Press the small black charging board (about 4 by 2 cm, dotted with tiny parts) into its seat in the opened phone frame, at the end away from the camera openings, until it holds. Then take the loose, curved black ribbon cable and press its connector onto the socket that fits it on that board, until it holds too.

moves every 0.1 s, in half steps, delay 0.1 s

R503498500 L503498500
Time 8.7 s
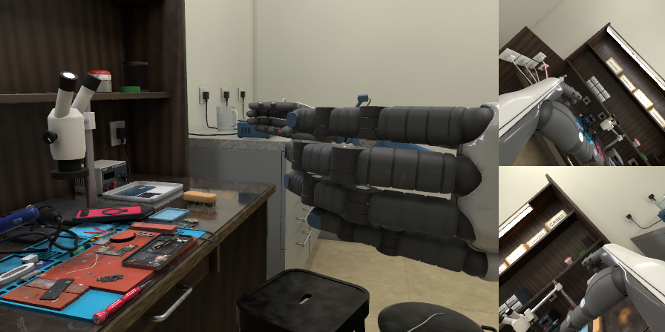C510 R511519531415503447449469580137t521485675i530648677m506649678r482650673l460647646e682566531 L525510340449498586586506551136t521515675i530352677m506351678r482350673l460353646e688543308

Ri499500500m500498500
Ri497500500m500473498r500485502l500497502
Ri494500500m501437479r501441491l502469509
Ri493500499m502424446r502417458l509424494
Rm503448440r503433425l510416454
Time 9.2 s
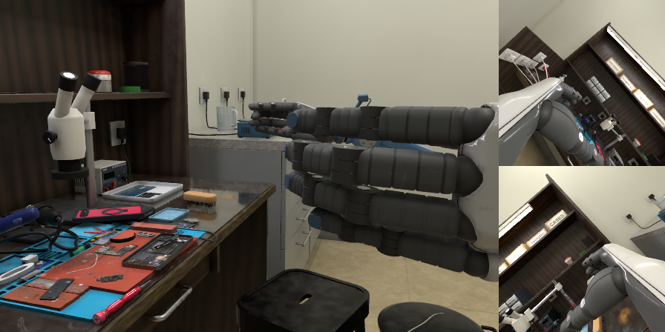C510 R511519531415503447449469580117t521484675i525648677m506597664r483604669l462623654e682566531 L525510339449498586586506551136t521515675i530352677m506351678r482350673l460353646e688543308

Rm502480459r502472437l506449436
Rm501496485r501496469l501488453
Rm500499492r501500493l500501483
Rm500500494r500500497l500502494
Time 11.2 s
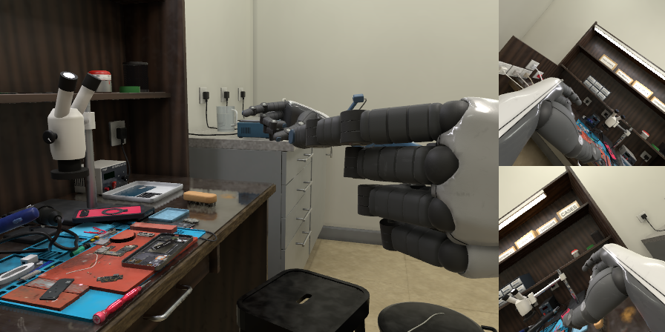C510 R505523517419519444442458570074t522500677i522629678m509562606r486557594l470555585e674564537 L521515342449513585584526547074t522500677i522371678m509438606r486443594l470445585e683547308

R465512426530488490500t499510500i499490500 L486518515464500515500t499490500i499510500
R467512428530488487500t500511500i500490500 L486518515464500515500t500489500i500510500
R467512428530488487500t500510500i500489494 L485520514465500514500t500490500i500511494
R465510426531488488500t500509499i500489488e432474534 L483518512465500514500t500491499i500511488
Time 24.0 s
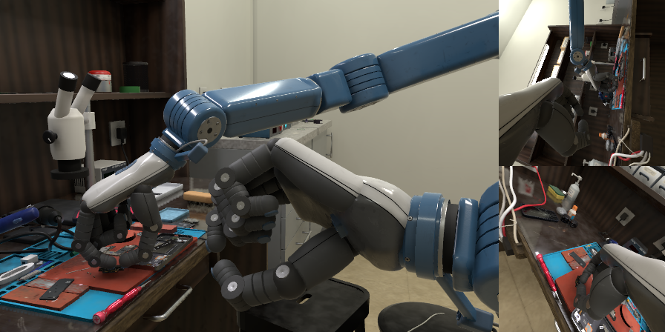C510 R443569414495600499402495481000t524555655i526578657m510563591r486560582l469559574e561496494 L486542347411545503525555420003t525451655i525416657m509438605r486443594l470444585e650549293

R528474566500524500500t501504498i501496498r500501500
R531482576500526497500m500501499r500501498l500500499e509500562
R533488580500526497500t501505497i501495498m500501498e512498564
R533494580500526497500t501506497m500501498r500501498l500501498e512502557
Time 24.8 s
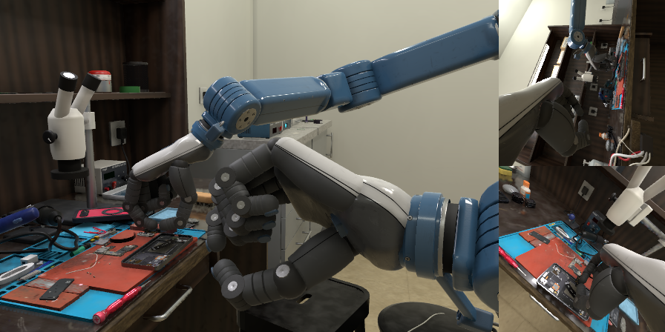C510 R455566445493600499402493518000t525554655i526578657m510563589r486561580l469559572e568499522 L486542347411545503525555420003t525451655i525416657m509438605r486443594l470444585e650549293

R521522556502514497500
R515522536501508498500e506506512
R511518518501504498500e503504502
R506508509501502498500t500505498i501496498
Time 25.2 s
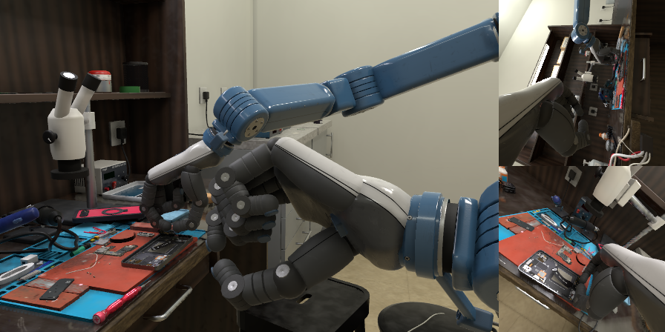C510 R458571453494600500403494525000t525554655i526578657m510563589r486561580l469559572e570501528 L486542347411545503525554420003t525451655i525416657m509438605r486443594l470444585e650549293

R504502505t500503499i501497499m500500501r500499501l501499501
Rm500500503r500499502l501499502
R503498502m500499504r500499503l501499503
Rm500499504
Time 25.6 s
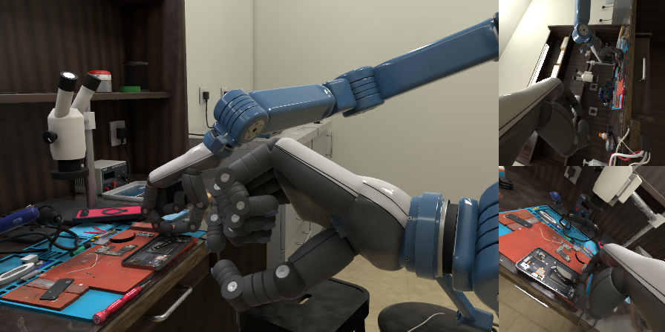C510 R458571454494600500403495526000t525554655i527578657m510563592r486560582l469558575e571501527 L486542347411545503525554420003t525451655i525416657m509438605r486443594l470444585e650548293

hold
hold
Rr500499501l501499501
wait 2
R501496498
hold
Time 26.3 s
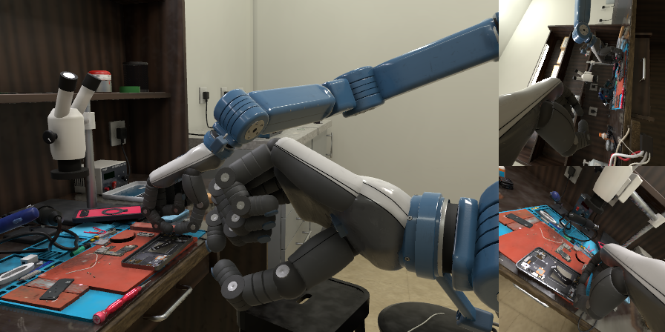C510 R458571454495600500403495526000t525554655i527578657m510562594r486559584l470557576e571501527 L486542347411545503525554420003t525451655i525416657m509438605r486443594l470444585e650549293

hold
hold
R503500502500498500500
R505504504501496498500
R505504504501496498500
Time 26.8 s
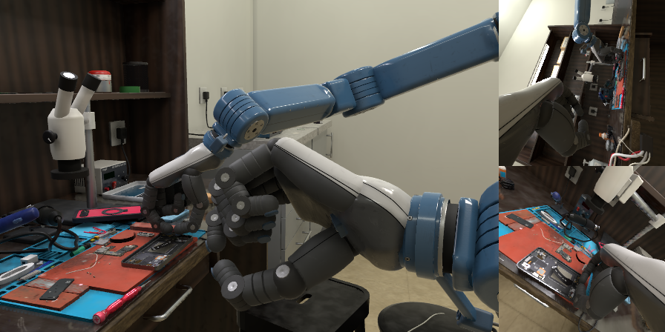C510 R458572454495600501403495524000t525554655i527578657m510562594r486559584l470557576e571502527 L486542347411545503525554420003t525451655i525416657m509438605r486443594l470444585e650549293

R503504502
hold
hold
Ri500497498
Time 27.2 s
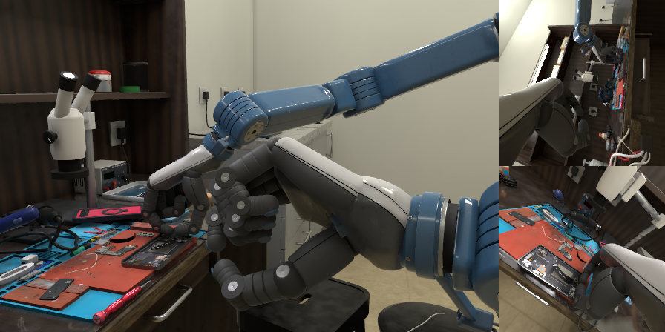C510 R459573454495600501403495523000t525555655i527578657m510562594r486559584l470557576e571502527 L486542347411545503525554420003t525451655i525416657m509438605r486443594l470444585e650548293

hold
hold
Rt500502499i500498499
Rt501500500i501500500
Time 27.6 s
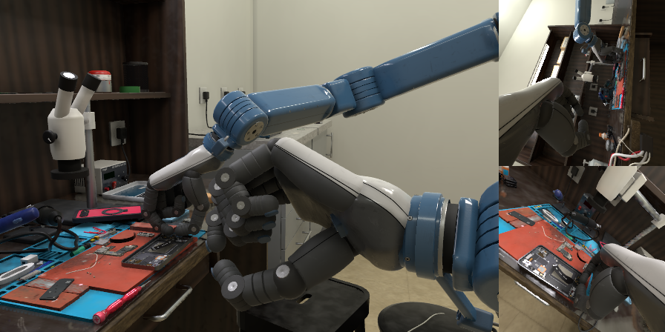C510 R459573454496600501403495523000t524555655i526578657m510562594r486559584l470557576e571502527 L486542347411545503525554420003t525451655i525416657m509438605r486443594l470444585e650549293

Rt500499500i500501500
hold
Rt500498500i500502500
Rt500497500i500502500
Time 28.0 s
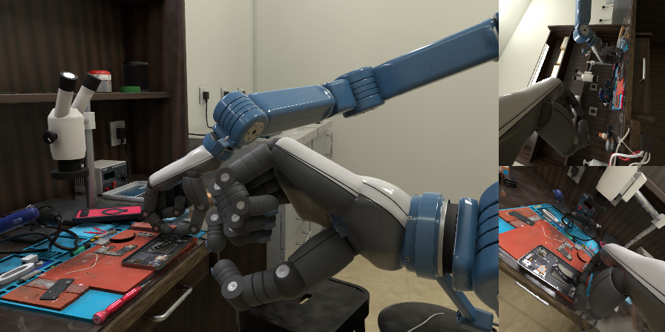C510 R459573454496600501403495523000t524554654i526580657m510562594r486559584l470557576e571502527 L486542347411545503525554420003t525451655i525416657m509438605r486443594l470444585e650549293

Rt500494501i500504500
Rt500494501
Rt500495501
Rt500496501
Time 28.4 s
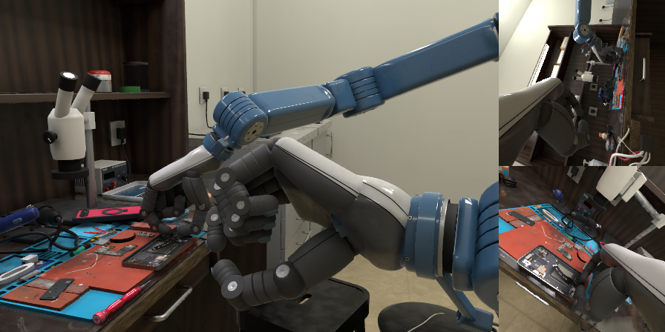C510 R458573454496600501403495523003t524549654i526583657m510562594r486559584l470557576e571502527 L486542347411545503525554420003t525451655i525416657m509438605r486443594l470444585e650548293

R503496500
R503492500
R502484501
R502474501t500502500m500500503r500499502l500499502
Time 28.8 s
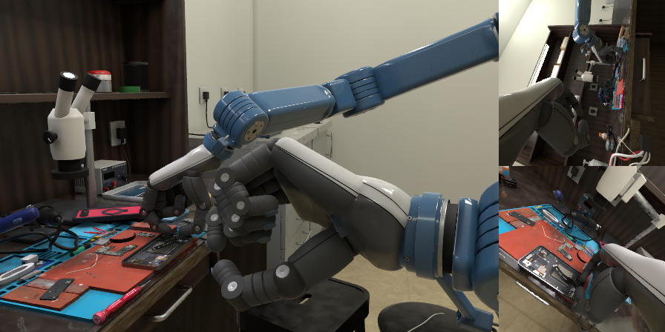C510 R459571454495600501403495523005t524547655i526583657m510562594r486559584l470557576e571501528 L486542347411545503525554420003t525451655i525416657m509438605r486443594l470444585e650549293

R502468501501504506500i499500500m500499507r500499506
R506466499505512514500t500503500m499499508r500499507l500499502
R507472498506518522500m499500506r500499506l500500502e496502492
R505482494508522526500l500500502e496508482
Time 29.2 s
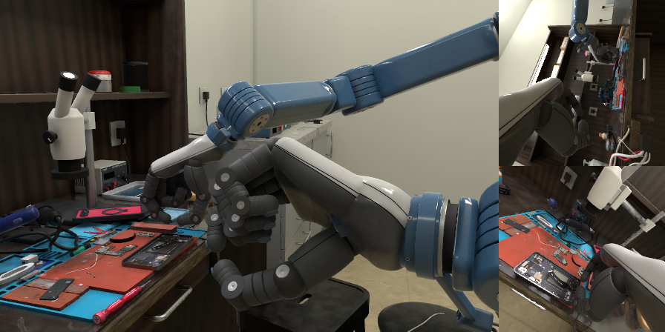C510 R458565454486599504406486530002t525550655i525584657m509561603r486557591l469556579e571500528 L486542347411545503525554420003t525451655i525416657m509438605r486443594l470444585e650549293

R504490495510524527500m500501503r500500502l501500502
R503494492510524527500l501500502
R503496492510524527500l501500502
R503494492510524527500l500500503
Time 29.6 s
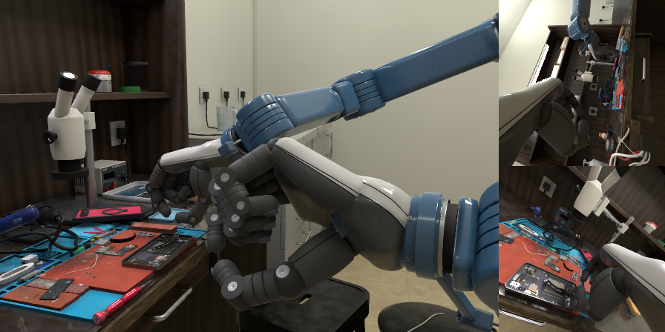C510 R458563453468594513417466544002t524550655i525584657m509562605r486557593l470556582e570504523 L486542347411545503525554420003t525451655i525416657m509438605r486443594l470444585e650549293

R504496495510524527500
R502496494510524527500l500500502e491518446
R502496494508522523500
R503496492505516516500
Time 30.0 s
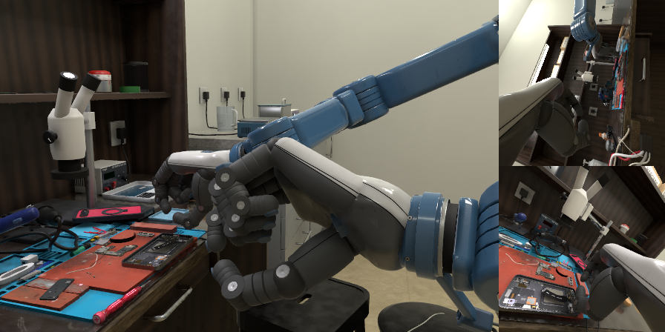C510 R457562452455586524433449554002t524550655i525584657m509562605r486557593l470556584e569508515 L486542347411545503525554420003t525451655i525416657m509438605r486443594l470444585e650549293

R502498497506508509500
R503498500
hold
hold
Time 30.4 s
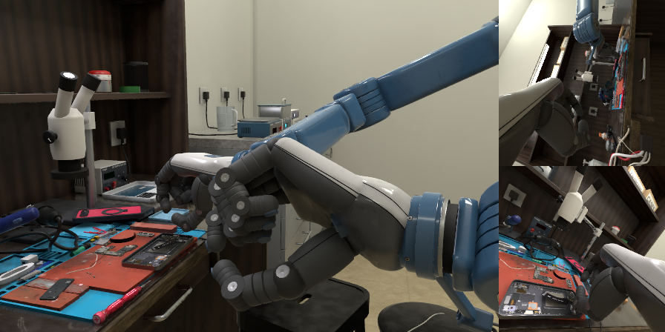C510 R457562452452583528437446555002t524550655i525584657m509562605r486557593l470556585e569509512 L486542347411545503525554420003t525451655i525416657m509438605r486443594l470444585e650549293

hold
Rt505502501i499504502m500500502
Rt534518501i496532512m499503524r499499507l500499502
Rt558540490i502579507m496538563r497513549l499501523
Rt557561471i508595489m494612561r491572576l489531557
Rt528568457i514576470m499638516r490634541l475592550
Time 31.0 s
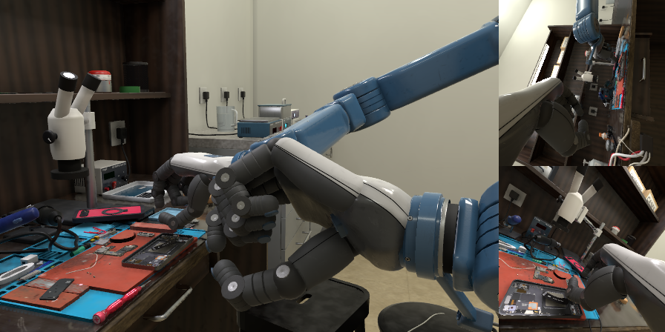C510 R457562452452583528437446555015t574578653i524645670m506583659r485561630l469554602e569509512 L486542347411545503525554420003t525451655i525416657m509438605r486443594l470444585e650549293

Rt497558457i511532480m502608471r493621496l474611508
Rt484535474i506513488l481576479
Rt489512491i500499502m501512489r500516488
R502498501t497491508i491470524m499470521r501490507l498502498
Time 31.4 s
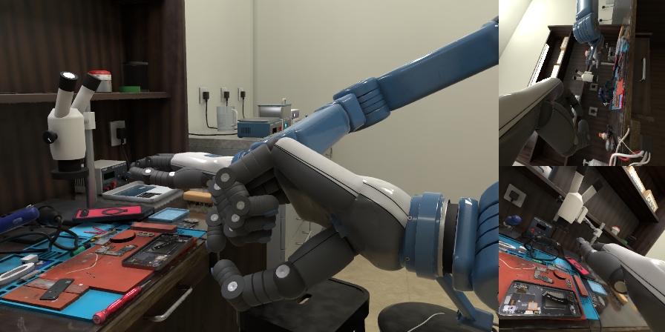C510 R457561452452583528437445555040t583646605i537699643m506716647r476696648l441668627e569509512 L486542347411545503525554420003t525451655i525416657m509438605r486443594l470444585e650549293

Rt494469518i487422540m499401529r503435524l504469519
Rt480450518i490388527m501361482r508378494l517417516
Rt462439503i496412508m503392439r509385440l526395471
Rt461449495m502454440r506438431l521427444
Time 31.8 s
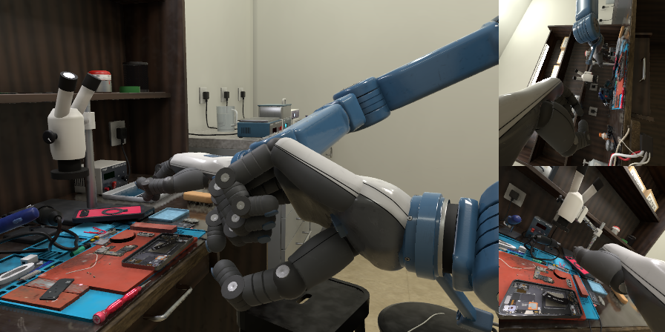C510 R457562452453584527437446556000t566606624i523598683m507584655r482590658l452603647e569509512 L486542347411545503525554420003t525451655i525416657m509438605r486443594l470444585e650549293

Rt473468495m501491473r502486461l513476453
Rt488491494r501498490
Rt496497496i501496499m500499497r500500492l501499492
R502500501t498499498i501496499m501499497r500501494l500500494
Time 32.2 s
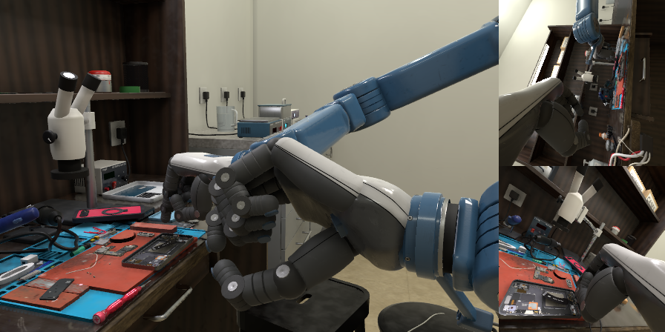C510 R457562452452583528437446555000t532566617i523575679m508562611r486556599l468554590e569509512 L486542347411545503525554420003t525451655i525416657m509438605r486443594l470444585e650549293

R503504502499502502500t498497499i501496499m501499497
R503508502t498498498i500496499m500500496
R503510502498502499500i500497499
R503508502
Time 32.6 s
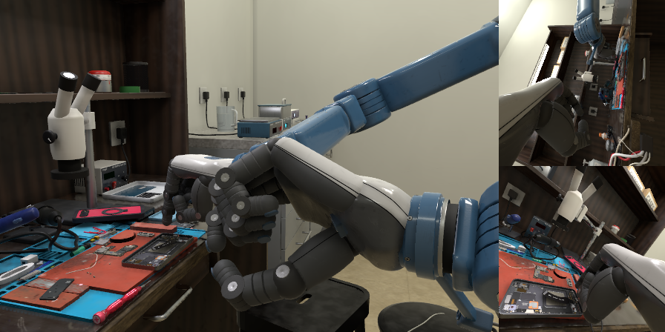C510 R457563452452583528438446556000t530563614i524569677m509561606r486557594l468555585e569510511 L486542347411545503525554420003t525451655i525416657m509438605r486443594l470444585e650549293

R505508504
R505508504
R503510502500502500500
R502510501
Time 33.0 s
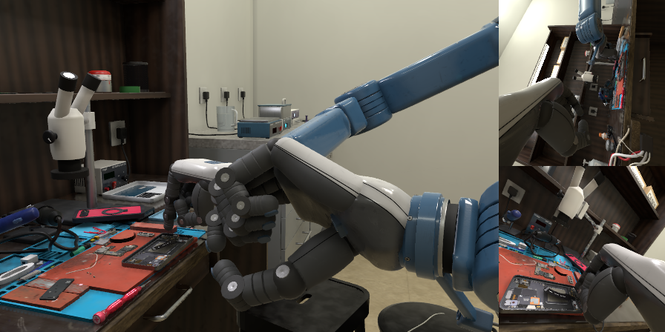C510 R457565453453584528438446557000t530563614i524568677m508562606r486557594l468555585e570512510 L486542347411545503525554420003t525451655i525416657m509438605r486443594l470444585e650549293

R503510500e499500492
R502508501
R502506501
R503506502
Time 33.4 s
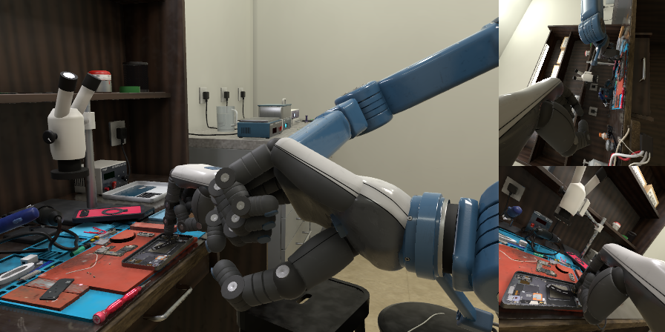C510 R457568453453584528438446557000t530563614i524568677m508562606r486557594l468555585e570512509 L486542347411545503525554420003t525451655i525416657m509438605r486443594l470444585e650549293

R504506501
R503508502
R502510501
R502512501
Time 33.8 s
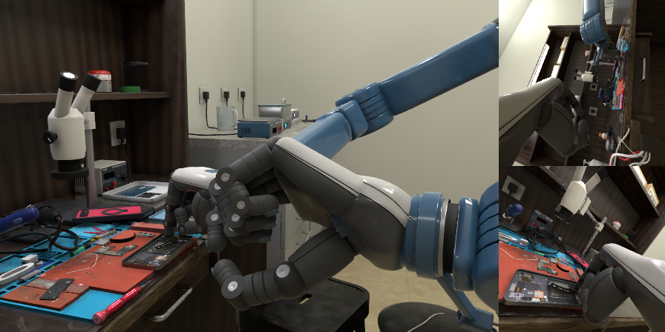C510 R457569453453584528438446557000t530563614i524569677m508562606r486557594l468555585e570513509 L486542347411545503525554420003t525451655i525416657m509438605r486443594l470444585e650549293

R503514502i500498499
R502516504
R502520504
R502524504
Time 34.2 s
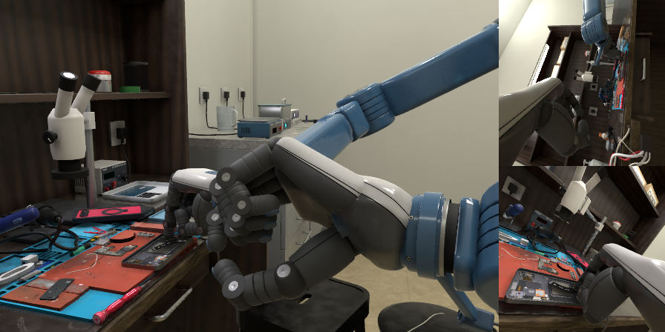C510 R457570452452583528439446557000t530563614i524571678m508562606r486557594l468555585e570513509 L486542347411545503525555420003t525451655i525416657m509438605r486443594l470444585e650549293

R502526504i501495499
R501530506
R499498504498500499500
hold
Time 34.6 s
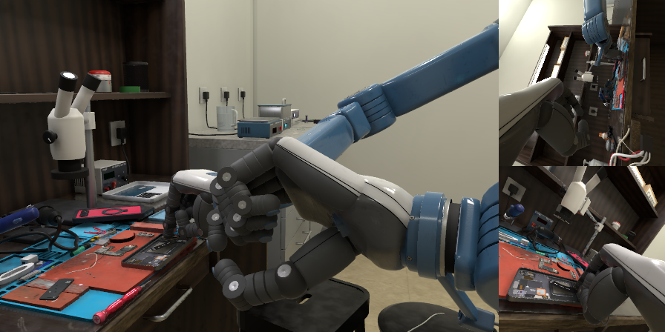C510 R458570452452583528439445557000t530563614i524573678m508562606r486557594l468555585e571514509 L486542347411545503525555420003t525451655i525416657m509438605r486443594l470444585e650549293

Ri501493498
Ri501493497
hold
hold
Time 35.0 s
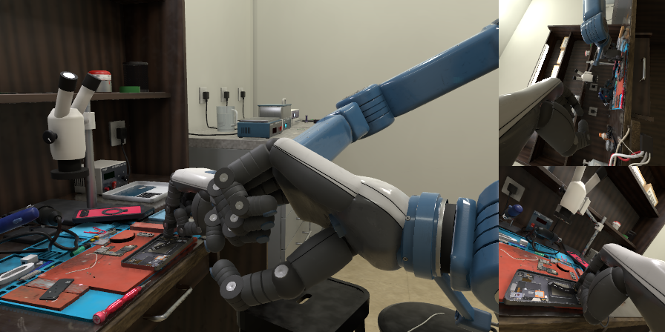C510 R457569453452583528439446557000t530562614i525567676m508562606r486557594l468555585e570513509 L486542347411545503525554420003t525451655i525416657m509438605r486443594l470444585e650549293

R503484502500500497500i500497499 L502498501
R503462502
R499436502496502499500i500498499e488472509
R494422501493504500500i500501501e484466505
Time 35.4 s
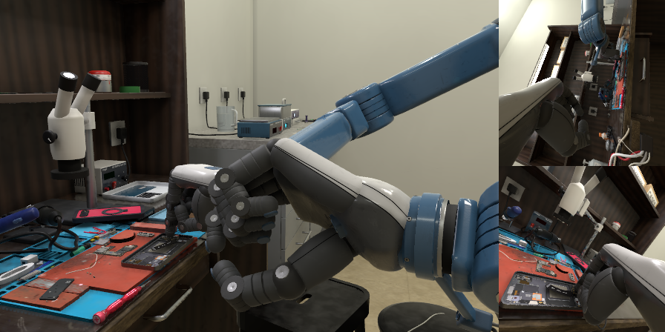C510 R457565453453584527438447558000t530562614i525563675m508562606r486557594l468555585e569511511 L486542347411545503525554420003t525451655i525416657m509438605r486443594l470444585e650549293

R484416501484510498500i500502501e484468495 L504496501
R476420502475516496500i499504501e484472485
R470428500471518498500i499504501e485478476
R468436499471518498500e481466476
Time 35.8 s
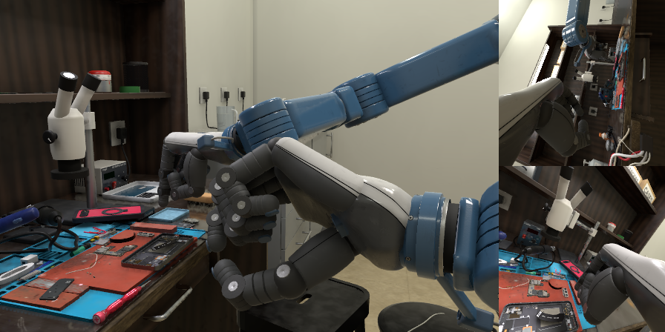C510 R453549452456588519443456570000t530562614i525566676m508562606r486557594l468555585e566505510 L486542347411545503525554420003t525451655i525416657m509438605r486443594l470444585e650549293

R468448499471518498500i500499500e477454478
R469456502471518498500i500500501e476450479
R474470501474518498500e480456480
R479478502477514498500e484460485
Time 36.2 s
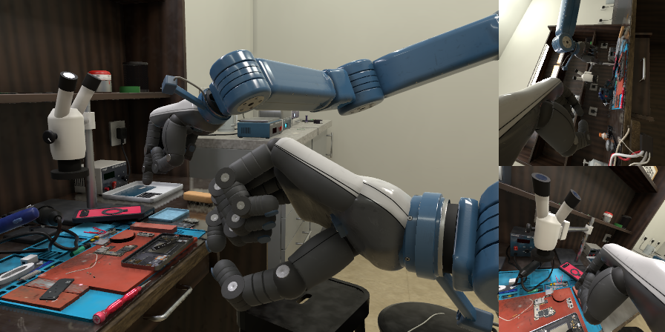C510 R446539451459591506453474584000t530563614i525567677m508562606r486557594l468555585e562495506 L486542347411545503525554420003t525451655i525416657m509438605r486443594l470444585e650549293

R490488500486508499500e490476490
R499492502
hold
hold
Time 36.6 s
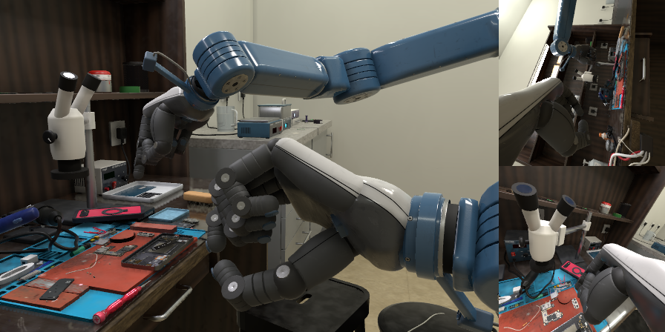C510 R444538451460591500457481588000t530563614i525567677m508562606r486557594l468555585e561492506 L486542347411545503525554420003t525451655i525416657m509438605r486443594l470444585e650549293

hold
Ri499502500
Rt500501511i498513504
Rt497490540i496538507
Rt493458560i495565503l501501500
Rt493426545i498561497
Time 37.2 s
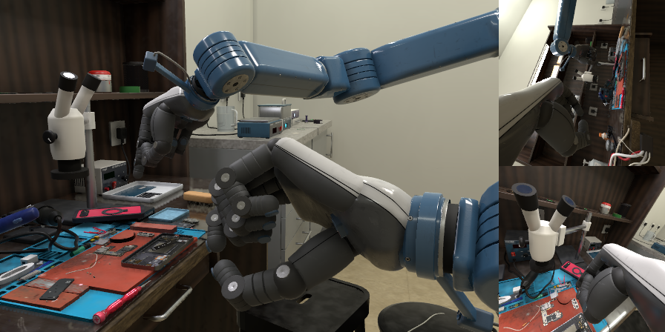C510 R444538451460591500457481588000t528558644i521594682m508562606r486557594l468555585e561492506 L486542347411545503525554420003t525451655i525416657m509438605r486443594l470444585e650549293

Rt495436518i500536495l501501500
Rt499469501i502515497l501500500
Rt500491498i501508497
Rt500496499i501506498
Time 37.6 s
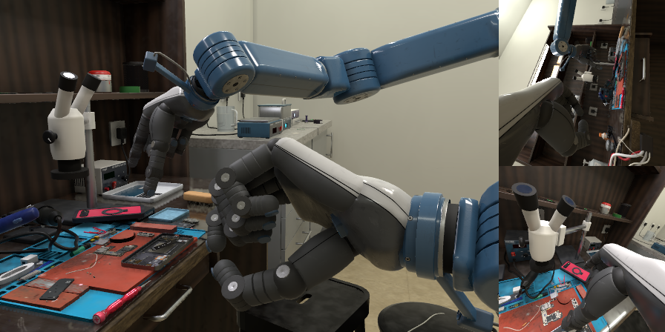C510 R444538451460591500457481588093t521488676i521643678m508562606r486557594l469555585e561492506 L486542347411545503525554420003t525451655i525416657m509438605r486443594l470444585e650549293

Rt500502500i500501500
R502498501t500507501i500497500 L498498506495500504500
R500500500t500511501i500493500e496488495 L494498511490502507500
R497504500497502500500t500510500i500491500e493482492 L487498518482502511500
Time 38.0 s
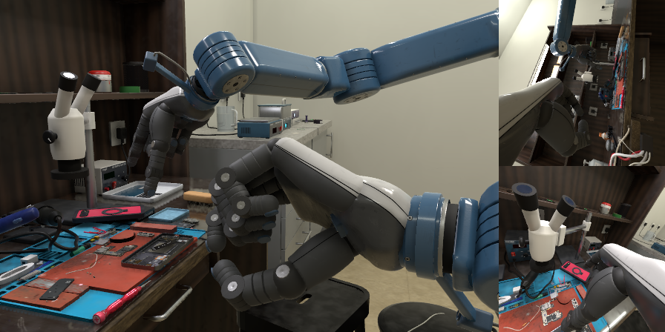C510 R444538451460591500457481588088t522492677i522641678m508562606r486557594l470555585e561491506 L485542348410544502524553419003t525451655i525416657m509438605r486443594l470444585e649549293

R494506501494504501500t500510500i500491500e494484491 L483500522474502515500
R492510501493504500500t500510500i500490500 L480500527470504517500
R489514502491504498500t500510500i500490500e493490482 L481500528467504518500
R488518499491504498500t500511500i500490500e495488484 L482498527467504518500
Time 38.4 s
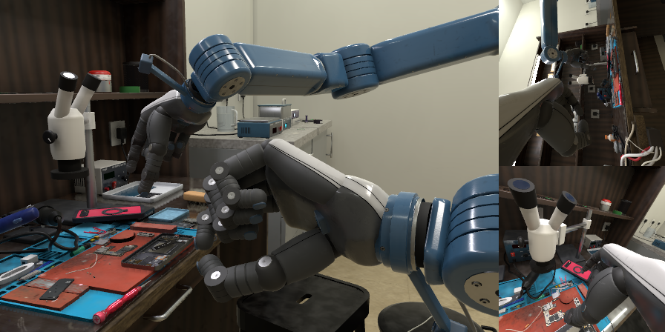C510 R442540451460591497459485590068t522506677i522628678m508562606r486557594l470555585e560489505 L481542352406534497517538409003t525451655i525416657m509438605r486443594l470444585e644549292

R487516500490506500500t500510500i500490500e494492481 L481498528470504517500
R487518500490506500500t500509499i500489498e497502478 L481496528471504518500
R486518502490506500500t500509495i500489492 L481496528471504518500
R487520500493504500500t500509489i500490486 L483494530470506517500
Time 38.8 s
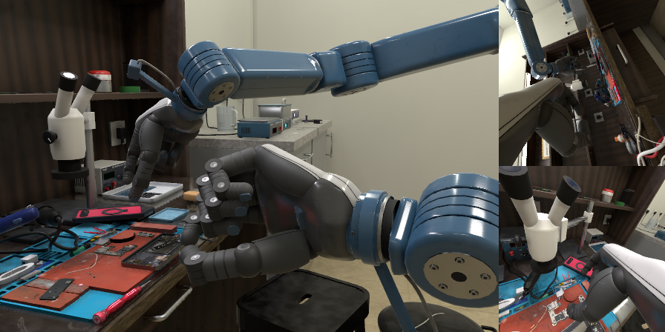C510 R438545450460591492463491592048t522519676i522613677m508562606r486557594l470555585e559489502 L476542357402520492511519402003t525451655i525416657m509438605r486443594l470444585e638550293

R488520499493504500500t501509483i501491483 L482494531470506517500
R490522500493504500500t500504490i502492487 L482494531470504517500
R492524501494504501500t500503493i502491494 L483496532470504517500e464504505
R494524501496502502500t501505494i501491498 L485492534468506519500e463500500
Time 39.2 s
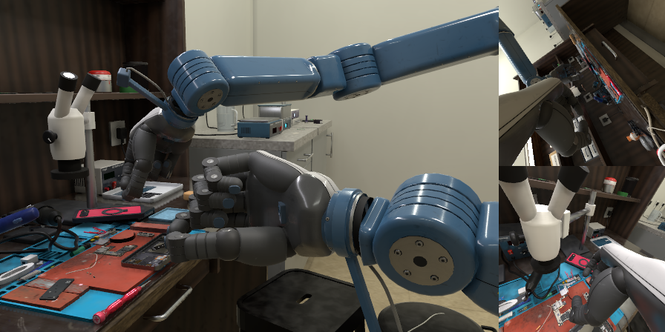C510 R435550450461591489466497594031t522529661i523600657m508562606r486557594l470555585e559491498 L471541363400505492508497400003t525451655i525416657m509438605r486443594l470444585e631551294

R496522499496502502500t502508495i501490500 L485492534471506518500
R494524501t502510497i501490500 L483492532471506518500
R496524499t501508499i501495500 L485494534470506517500
R499526502499502502500t500506500i500495500 L485492534470506517500
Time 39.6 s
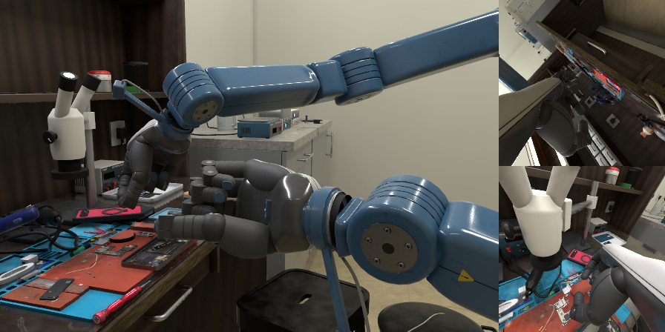C510 R433556449460591487467499594015t524539655i525588657m509561605r486557594l470555585e560493495 L467539370401490497506476403003t525451655i525416657m509438605r486443594l470444585e624551294

R499524502497502500500t500507500i500497500 L485492536471506518500
R500524503t500498499i500499499 L485492536470506520500
R500524500t500500498i501496498m500501499r500500498l500500499 L487492538470506520500
R503526500t500501500i500499500m500501500r499500500l501500500 L487492538471506518500e461498505
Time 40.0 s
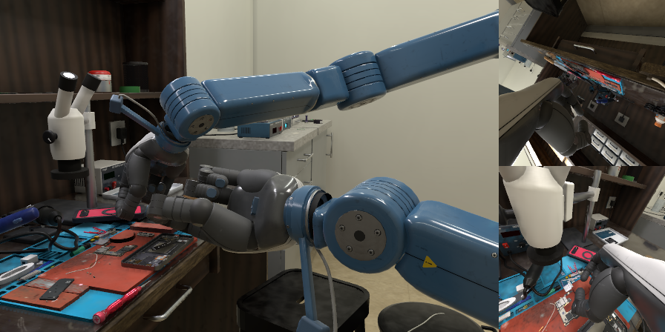C510 R433562449460591486467500595010t524543654i525586656m509561605r486557594l470555585e561496493 L463537378403476504507455411003t525451655i525416657m509438605r486443594l470444585e617551295

R504524501t500506501r500500501 L487492538471506518500
R503520502t500501500m500500501r500500501e504504485 L489494534474506515500
R503516502t500502499i500497499m500500499r500500499l500500499e499502482 L491492528478504513500
R503510500t500501500i500499500m500500501r500501500l500501500 L494494521486504509500
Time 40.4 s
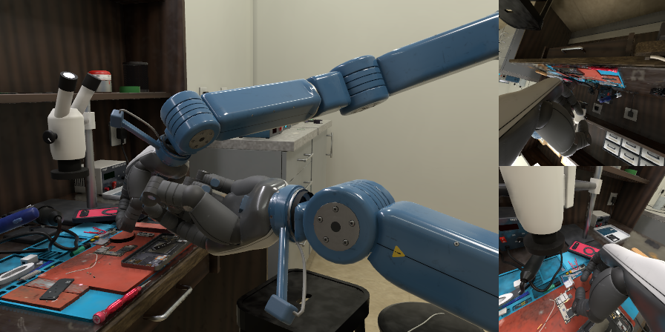C510 R432567449460591487467500595006t524546654i525585657m509562605r486557594l470555585e561498491 L460536386407465513511440421003t525451655i525416657m509438605r486443594l470444585e611551297

R504504501t500501500i500499499m500500501r500501500l500500501 L498494513491502506500
R503500502t500502501i500501500r500500501l500500501
L502496504
hold
